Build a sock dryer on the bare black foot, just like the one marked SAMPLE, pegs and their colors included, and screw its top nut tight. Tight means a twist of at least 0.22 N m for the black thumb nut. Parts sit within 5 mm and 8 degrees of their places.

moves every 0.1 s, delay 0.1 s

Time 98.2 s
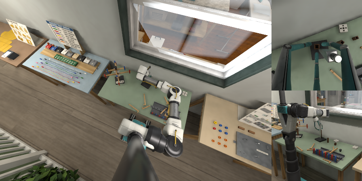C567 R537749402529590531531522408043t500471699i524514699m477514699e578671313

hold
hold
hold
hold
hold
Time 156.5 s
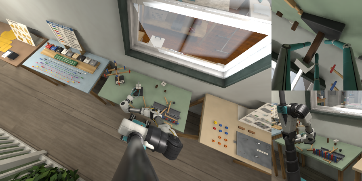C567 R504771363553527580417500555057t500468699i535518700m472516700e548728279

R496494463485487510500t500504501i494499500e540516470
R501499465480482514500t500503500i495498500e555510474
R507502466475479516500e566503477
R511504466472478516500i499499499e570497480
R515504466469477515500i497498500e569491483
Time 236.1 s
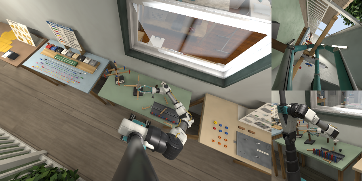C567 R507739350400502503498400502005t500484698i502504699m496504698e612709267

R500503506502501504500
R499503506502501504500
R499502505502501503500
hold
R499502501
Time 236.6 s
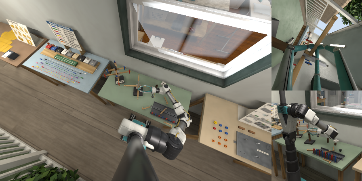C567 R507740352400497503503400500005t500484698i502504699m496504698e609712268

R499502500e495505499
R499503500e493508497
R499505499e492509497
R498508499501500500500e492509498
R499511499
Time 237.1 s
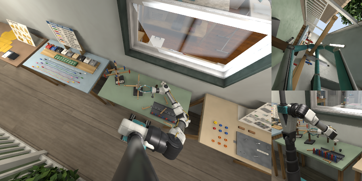C567 R507741352400497503503400500005t500484698i502504699m496504698e607714267

R499512500502500500500
R499510500
hold
hold
hold
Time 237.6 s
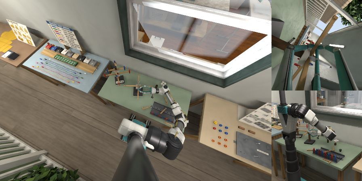C567 R507745352400496503504400498005t500484698i502504699m496504698e604716267

hold
Rt500528489i466478479m534479480
Rt500510497i488492494m512492495
Rt500499500i501500500m499500500
Rt500499500i501500500m499500500
Rt500499500i501500500m498500500
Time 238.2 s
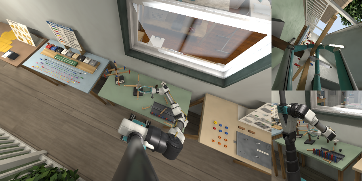C567 R507746352400496503504400498008t500483698i504505700m495505699e604716267

Rt500499500i501500500m499500500
Rt500495500i506502499m494503500
Rt500492500i513505499m488505500
Rt500493501
Rt500498501m494502500
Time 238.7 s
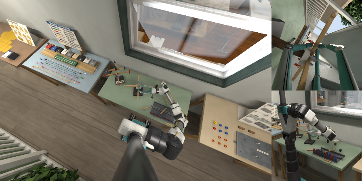C567 R507746352400496503504400498018t500478698i508507699m490508699e604716267

Rt500502501
Rt500504500
Rt500504500i500499500
Rt500504500
hold
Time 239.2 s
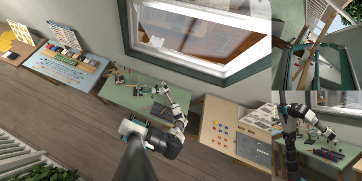C567 R507746352400496503504400498031t500477699i518511699m482511699e604716267

Rt500501500
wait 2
R503500499
R509500499
R519500498
R526496496
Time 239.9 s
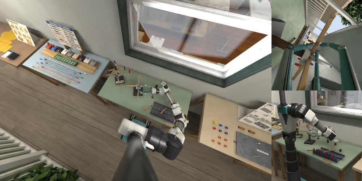C567 R509746352400496503504400498029t500479699i518510699m482511699e604716267

R527482488e522489486
R522466479
R516451470
R509444464
R505444464e536478466
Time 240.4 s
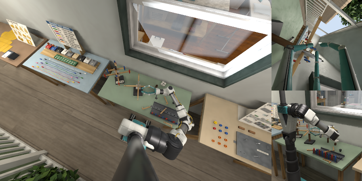C567 R518736346400497504503400498029t500479699i518510699m482511699e613712261

R501451467e530478472
R500466477e520484482
hold
hold
R498496498
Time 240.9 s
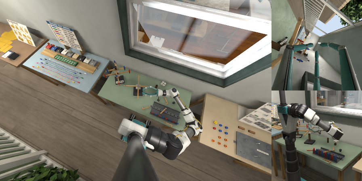C567 R519721337400497504503400498029t500479699i518510699m482511699e624705251

hold
hold
hold
B499506500
B496515500
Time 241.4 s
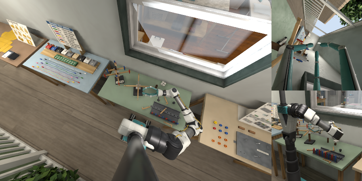C567 R519721337400496503504400498029t500479699i518510699m482511699e624705251

B493527501
R493499501 B491538501
B488548501
R494500502500500499500 B486555502
B485561502
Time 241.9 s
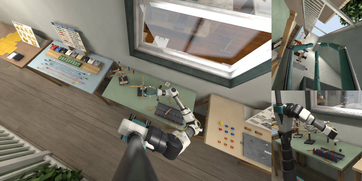C567 R515721338400496503504400498029t500479699i518510699m482511699e623705252

R499499499 B484564502
B483565502
B484565502
B485563502
B485558502
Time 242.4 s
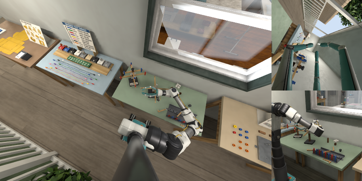C567 R518721337400497503503400498029t500479699i518510699m482511699e627705251

B486552501
B489545501
B492536501
B494525501
B496513500
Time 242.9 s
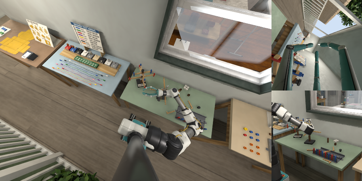C567 R521721336400497503503400498029t500479699i518510699m482511699e628705249

hold
hold
hold
hold
hold
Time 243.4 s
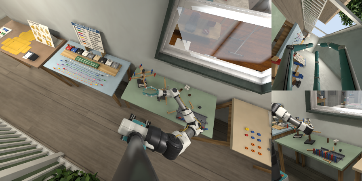C567 R520721336400496503504400498029t500479699i518510699m482511699e624705250

hold
hold
hold
hold
hold
R504499497498500498500t500498500i501501500m499501500
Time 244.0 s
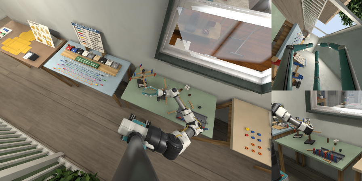C567 R519721337400497503503400498029t500479699i518510699m482511699e624705251

R510498493494500496500
R523497486488500491500t500499500
R536496479482501487500
R549495471476502482500e537448469
R559494465471504478500e539438462
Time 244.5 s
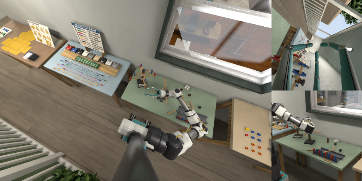C567 R527721332400507503494401511032t500477699i519511699m481512699e629700247

R565493462468506476500e536434457
R568493461467509475500e529436455
R568493460467511474500
R568495460468513474500
R567499461469516474500
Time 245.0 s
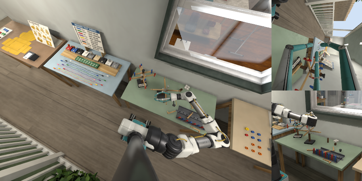C567 R550721320407536504470417547032t500478699i519511699m481512699e642676231

R565504461470518474500
R562512463471520474500
R560520464472522474500
R557528465474524474500
R556535466476525473500
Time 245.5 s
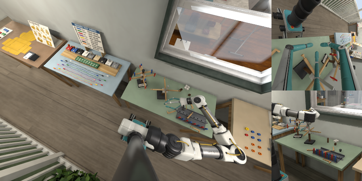C567 R580728305429570503464460584032t500478699i519511699m481512699e644661215

R554539466478527473500
R553541467480528473500
R553542467483530473500
R553543467485531472500
R552543467488532472500
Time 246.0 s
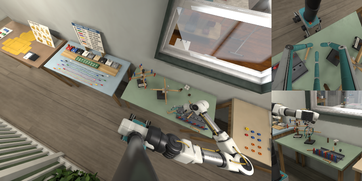C567 R603745292459591502491494599032t500478699i519511699m481512699e643656204

R551543468490532473500
R546539470493529475500
R541535474495526478500
R530525481497520483500
R520517487499514488500
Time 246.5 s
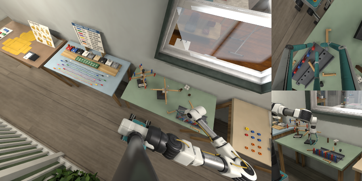C567 R623760282489599500527503596032t500478699i519511699m481512699e641654197

R511509492
R505505495500504496500
hold
hold
hold
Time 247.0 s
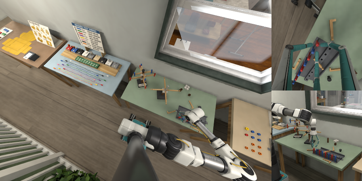C567 R630766279499600500540500592032t500478699i519511699m481512699e641654196

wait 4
R498498500
hold
hold
R498501500
R498505500500500499500
R498511501
R498515501
R498515501
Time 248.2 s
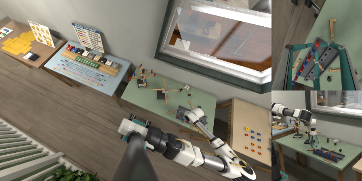C567 R629767279500600500540500592032t500478699i519511699m481512699e641655197

R498512501
hold
R499503500
hold
Rt500502500i499499500m501499500
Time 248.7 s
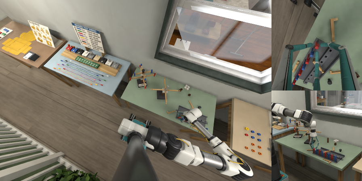C567 R629772279500600500540500592032t500478699i519511699m481512699e641658198

Rt500505500i497498500m503498500
hold
Rt500505500i497498500m503498500
Rt500505500i497498500m503498500
Rt500505500i497498500m503498500
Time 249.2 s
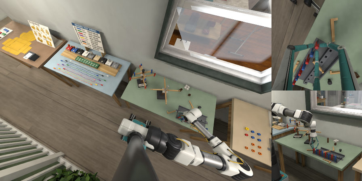C567 R629772279500600500540500592024t500483699i516509699m484510699e641658198

Rt500505500i497498500m503498500
Rt500505500i497498500m503498500
Rt500505500i497498500m503498500
Rt500499500i497498501m503498501
Rt500499500i497498501m503498501
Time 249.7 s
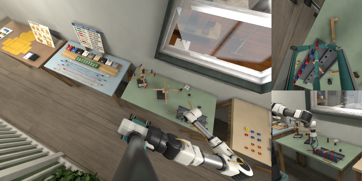C567 R629772279500600500540500592012t500490700i511506699m488507699e641658198

Rt500502500i499500500m501499500
Rt500508498i494497497m506497497
Rt500512496i489494495m511494495
Rt500512495i486492494m514492494
Rm514492494
Rt500507497i491495496m510494496
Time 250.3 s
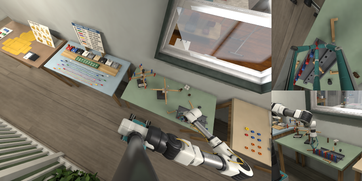C567 R629772279500600500540500592009t500491699i509505699m490506699e642658198

Rt500507498
Ri491496497
Rm510495496
hold
R498498500
R498493500
R498486500
R499475500
R499466500
R499460500
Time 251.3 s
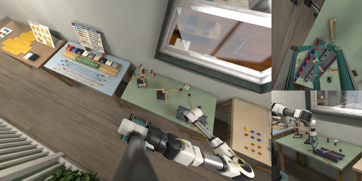C567 R629767279500600500540500592009t500491699i510506699m490506699e641656198

R498456503t500509496i489494495m512493495
R499454516500497500500t500508497i491496496m509494496
R498452533499495500500
R498451548499492501500t500507498m510494496
R498450558499491501500e511517546
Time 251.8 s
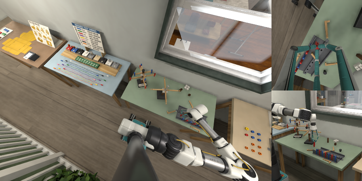C567 R629751285500600500537500593009t500492699i509506699m490507699e641653197

R498450562499490501500e511514552
R498450564499490501500e509513560
R497455566499490501500e506513566
R497460568499490501500e503511568
R497469571499490500500
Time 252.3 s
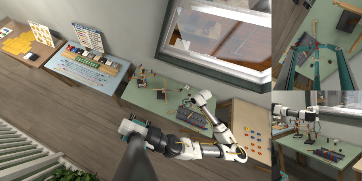C567 R629733309499600499524502597009t500492699i509506699m490507699e645659217

R497476574500489500500
R497485576500489500500
R498491576500490501500
R498496571500491501500
R498497562500492500500t500508497i489495496m512494495
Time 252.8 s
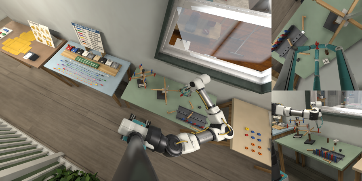C567 R628726338497600497511503599009t500492699i509506699m490507699e642663246

R497498546t500509497i488495496m513493495
R498498531501496499500t500510496i486494495m515492494
R498498517t500507498i491496497m510494496
R499499509e498496506
Rt500506498e500496501
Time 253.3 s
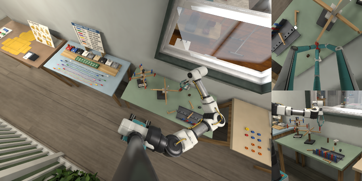C567 R628725353497600497504503600009t500492699i509507699m490507699e636665263

Ri490496497
R498498500
hold
hold
hold
R499501496502500501500
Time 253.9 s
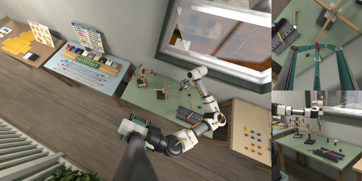C567 R628725354497600497504503600009t500492699i509507699m490507699e636663264

R500503493504501502500
R501505491506501503500
R501505490506501503500
hold
R499502496
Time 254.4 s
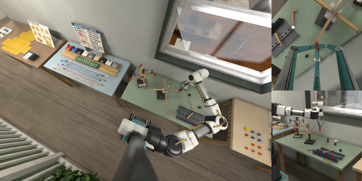C567 R628727352494600503505497600009t500492699i509507699m490507699e638664259

R498501498
R499502499
R499505499
R499507499
R498513499
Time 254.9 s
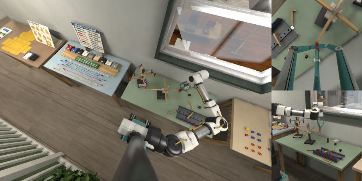C567 R628728351494600504505496600009t500492699i509507699m490507699e639665257

R497519499
R497524499m511495496
R497525499
R498522499
R497516500
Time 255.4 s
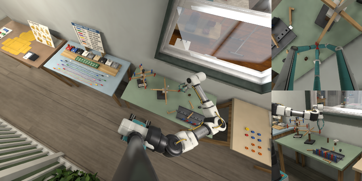C567 R628737351494600504505496600009t500492699i510507699m490508699e638668256

R498509500
hold
hold
hold
hold
Rt500505498i492497497m508496497
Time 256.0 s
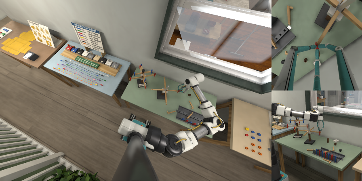C567 R627740351494600504505496600009t500492699i510507699m490508699e638670256

Rt500502499i497499499m503499499
Rt500499500i501500500m499500500
Rt500498500i501501500m499500500
Rt500498500i502501500m499501500
Rt500498500i502501500m498501500
Rt500493500i505502500m495503500
Rt500491500i506503500m494502500
Ri504502500m496501500
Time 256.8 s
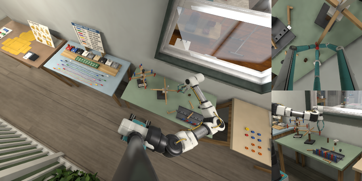C567 R627740351494600504505496600018t500488699i513509700m487510700e638670256

Rt500496501
hold
Rm500499500
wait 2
R499493499
R499486498
R501477495500501500500
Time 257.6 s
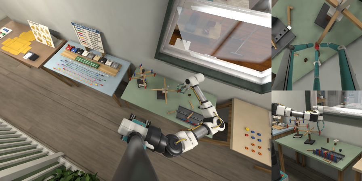C567 R627740351494600504505496600028t500480700i517511700m483510700e638670256

R503475489t500498500i502501500m498501500
R507487471500504499500
R511503452499506499500
R514519436499508499500i501500500
R516526429498509499500
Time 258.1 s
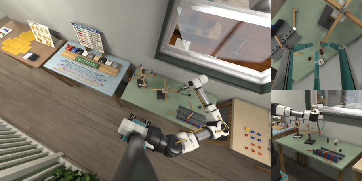C567 R630735342495600504509496600032t500478700i519512700m481511700e641668249

R517530426498509499500
R517530426498509499500
R517531425498509499500
R517530425498509499500
R516531425498509499500
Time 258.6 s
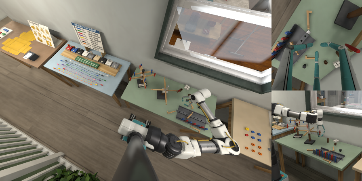C567 R638748314497600503521498598032t500478700i519511700m481511700e644666223

R517531425498509499500
R517531425498510498500
R516530426499509498500
R515527432499509498500
R513524440499507499500
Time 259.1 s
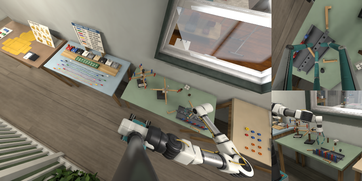C567 R645760286499600501533499594032t500478700i519511700m481511700e642657201

R510517455499506499500
R506512469
R502506482
R501503490
hold
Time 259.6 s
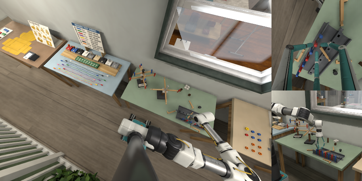C567 R649766271500600500539500592032t500478700i519511700m481511700e639649191

hold
hold
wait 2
R498503500500501500500
R498508499
R499512499
